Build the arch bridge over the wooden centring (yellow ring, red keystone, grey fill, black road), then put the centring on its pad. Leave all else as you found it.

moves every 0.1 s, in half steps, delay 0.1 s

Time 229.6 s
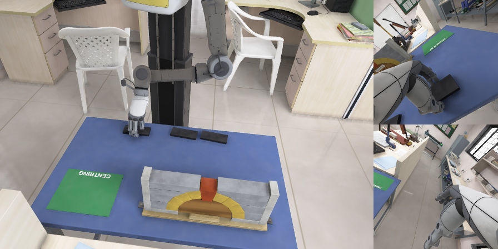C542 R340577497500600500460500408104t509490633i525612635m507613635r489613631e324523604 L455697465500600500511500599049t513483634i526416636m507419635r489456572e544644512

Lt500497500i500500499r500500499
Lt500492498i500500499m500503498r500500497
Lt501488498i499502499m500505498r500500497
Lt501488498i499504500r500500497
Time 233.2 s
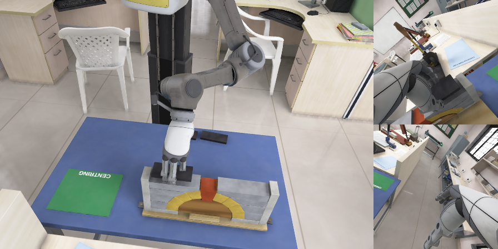C542 R340577497500600500460500408104t509490633i525612635m507613635r489613631e324522604 L497650370500600499514501599043t514480634i526420635m507421635r489453560e558610464

Lt499487498
Lt499487498
Lt499487498
Lt499487498
Lt499487498
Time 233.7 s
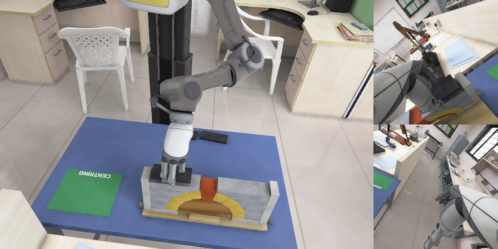C542 R340577497500600500460500408104t509490633i525612635m507613635r489613631e324522604 L496652371500600498514502599043t514480634i526420635m507421635r489453560e557612464

Lt499487498
Lt499487498
Lt499487498
Lt499487498
Lt499487498
Lt499487498
L499500503t499487498
L499506503t499487498
L497510504t498487498
L497514504t498487498
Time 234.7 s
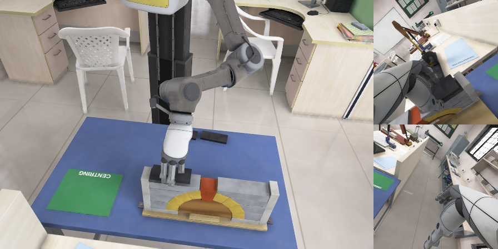C542 R340577497500600500460500408104t509490633i525612635m507613635r489613631e324522604 L496653371501600498514502599043t514480634i526420635m507421635r489453560e557612465

L497512502t498487498
L498508501t498487498
L499502503498500501500t498487498
Lt498487498
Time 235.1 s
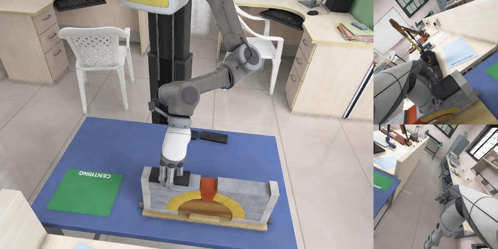C542 R340577497500600500460500408104t509490633i525612635m507613635r489613631e324522604 L495655371500600498514502599043t514480634i526420635m507421635r489453560e556613465

Lt498487498
Lt498487498
Lt498487498
Lt499494499i500503500m500504499
L501498502t500501500i500501500m500501500
Li500499500m500499500
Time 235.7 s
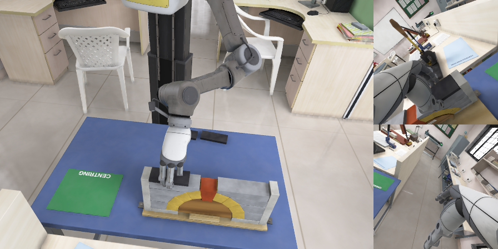C542 R340577497500600500460500408104t509490633i525612635m507613635r489613631e324522604 L495656371500600498514502599043t514480634i526420635m507421635r489453560e556613465

hold
Lt500500499i500498500m500499500
Lt500501500m500499500
Lt499505500i500495500m500495500
Lt499507500i500492500m500491500r500502505
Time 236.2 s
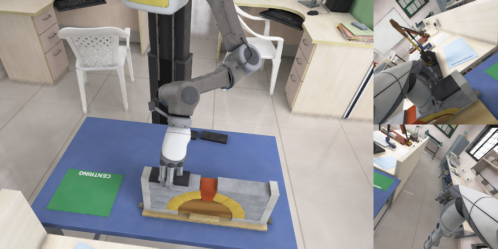C542 R340577497500600500460500408104t509490633i525612635m507613635r489613631e324522604 L495656371500600498514502599048t513483634i526418635m507418635r489453560e556613465

Lt499509500i500489500m500489500
Lt499506500i500493500r500501506
Lr500501506
Lr500501505
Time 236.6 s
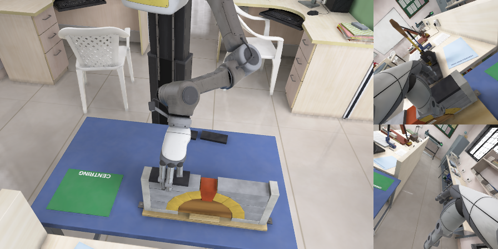C542 R340577497500600500460500408104t509490633i525612635m507613635r489613631e324522604 L495656371500600498514502599068t512492634i526407635m507407635r489455566e556613465

L503494501r500501504
L503484501r500501502
L502464503
L502444508
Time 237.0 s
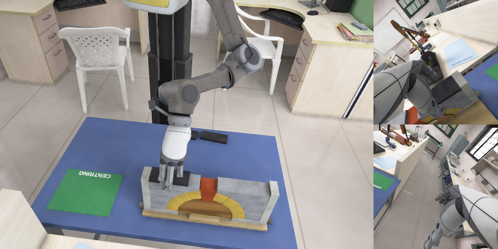C542 R340577497500600500460500408104t509490633i525612635m507613635r489613631e324522604 L495653371500600498514502599069t512492634i526407635m507407635r489456571e556613465

L505448534e525484500
L511476574502502499500
L516504603
L516520612503502501500
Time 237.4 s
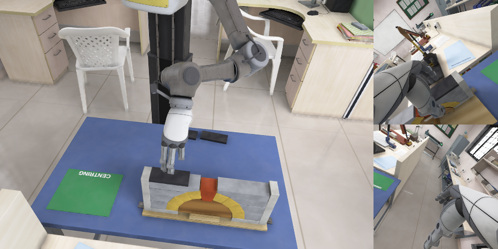C542 R340577497500600500460500408104t509490633i525612635m507613635r489613631e324522604 L496646381501600497514503599069t512492634i526407635m507407635r489457571e562611467

L515528610503504501500
L515532610
L514534609
L514538609503502501500e539518570
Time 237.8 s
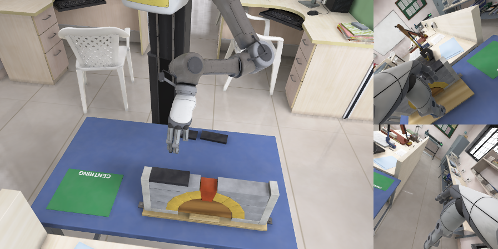C542 R340577497500600500460500408104t509490633i525612635m507613635r489613631e324522604 L499651405500600498516502599069t512492634i526407635m507407635r489457571e572617482

L514540609503504501500
L516540608
L515542606503502501500
L514544604
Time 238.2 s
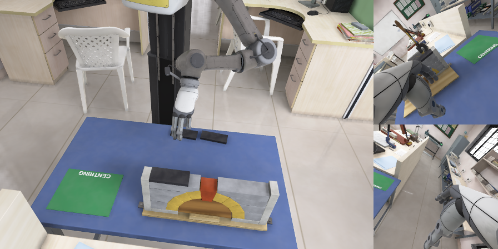C542 R340577497500600500460500408104t509490633i525612635m507613635r489613631e324523604 L502658425500600498518502598069t512492634i526407635m507407635r489457571e580621499

L513550602502502499500
L514556600502504499500e520506585
L513562593e516502583
L513572585503502501500e508504580
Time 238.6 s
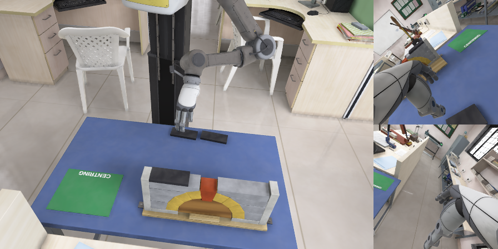C542 R340577497500600500460500408104t509490633i525612635m507613635r489613631e324523604 L505671449500600499520501598069t512492634i526407635m507407635r489457571e585624518

L510576568e499506569
L507574546
L505560525500502500500
L502542512
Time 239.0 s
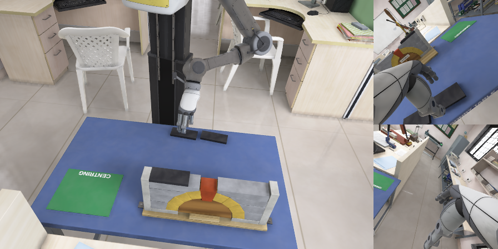C542 R340577497500600500460500408104t509490633i525612635m507613635r489613631e324523604 L506686461500600500521500598069t512492634i526407635m507407635r489457571e585625533

L502522503
hold
hold
hold
hold
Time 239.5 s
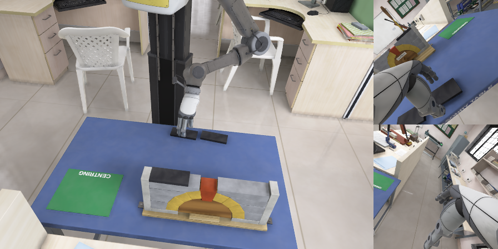C542 R340577497500600500460500408104t509490633i525612635m507613635r489613631e324523604 L506691462500600500521500598069t512492634i526407635m507407635r489457571e584626536

L502506499t500498500i500502500m500502500
L502514499t501495500i500504500m500505500
L502524499t500499500i500501500m500501500
L503530501t500495500i500503500m500502500r500500499
L503526501t500499500i500502500m500502500r500499500
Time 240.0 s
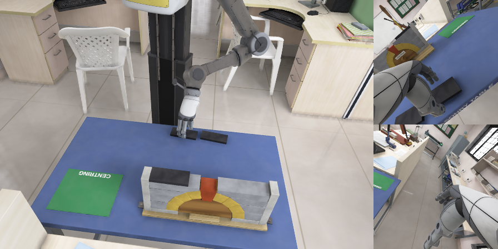C542 R340577497500600500460500408104t509490633i525612635m507613635r489613631e324523604 L506693462500600500521500598063t512489634i526410635m507410635r489457571e583627536

L501518502t500497500m500502500r500499500
Lt500493500i499504500m500505499r500500499
Lt500499500i499500500m500500501r500501500
L501506502i500499500
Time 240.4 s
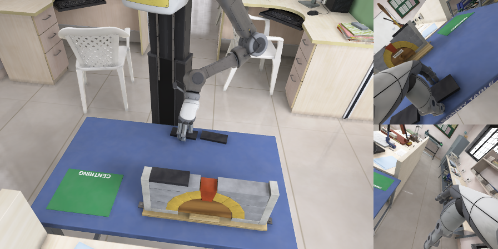C542 R340577497500600500460500408104t509490633i525612635m507613635r489613631e324523604 L506697462500600500521500598059t512487634i526412635m507412635r489456571e582628537

Lm500498500r500500501
Lt500498500i500501500m500501500
Lt501495500i500505500m500505500
Lt501491500i500508500m500509500
Lt502488500i500511500m500510500
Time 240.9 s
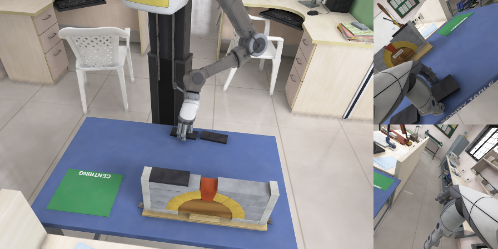C542 R340577497500600500460500408104t509490633i525612635m507613635r489613631e324523604 L506697462500600500521500598055t512487634i525414635m507416635r489456572e582628537

Lt502488500i500510500m500504500
L504506503t501495500i500505500m500498500
Lt500498500i500501500m500502500
Lt500494499i500503499m500505499r500500498
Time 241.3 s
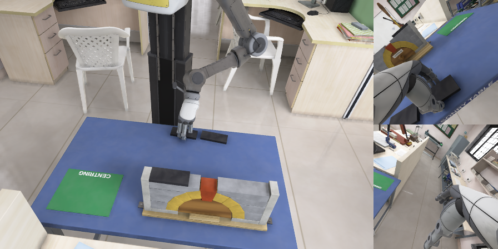C542 R340577497500600500460500408104t509490633i525612635m507613635r489613631e324523604 L506697462500600500521500598045t513482634i525421636m507421635r489456572e582628537

Lt501488498i500505499m500507498r500500497
Lt501485498i499506499r500500497
Lt501485498i499506499m500506499r500500497
Lt501485498r500500497
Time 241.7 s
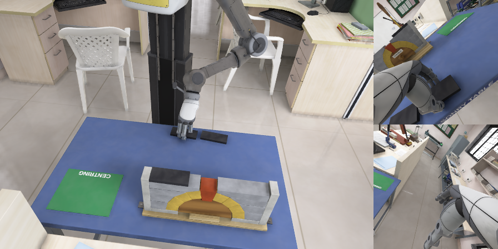C542 R339577497500600500460500408104t509490633i525612635m507613635r489613631e324523604 L506697462500600500521500598044t513482634i526422635m507422635r489456569e582628537

Lt501486498r500500497
Lt501486498r500500497
Lt501486498r500499497
L504504503t501485498r500499497
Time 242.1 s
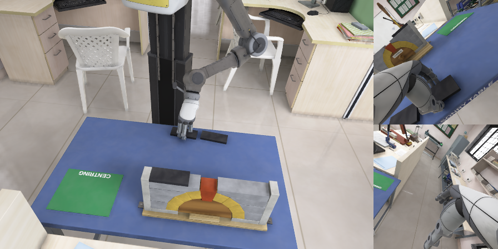C542 R339577497500600500460500408104t509490633i525612635m507613635r489613631e324523604 L506697462500600500521500598043t513482634i525422635m507423635r489456565e582628537

L504494503t501485498r500499497
L503480501t501486498m500507498r500499498e509492491
L502454499t501486498e516486487
L503432498t501486498i500507499r500498499e520484482
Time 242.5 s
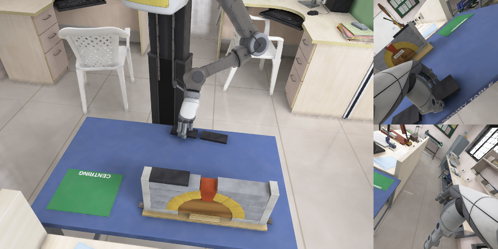C542 R340577497500600500460500408104t509490633i525612635m507613635r489613631e324523604 L507694462500600500521500598043t513481634i525422635m507422635r489455561e583627536

L512416480500498500500t501486498e525478468
L521410456t501486498
L531422432500498500500t501486498i499506499
L539438417t501486498
